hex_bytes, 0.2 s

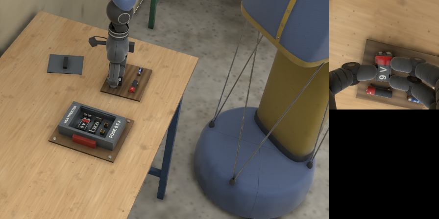R -30 1210 1251, -1 100 -1, 8 1 100, 18, tips 0 -22 159, 15 19 160, -15 19 160. Base. Camera 1243, 8 73 68, 99 -10 0

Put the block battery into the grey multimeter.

81F7936F68C4896894FA3800800800800800800800800800800800800
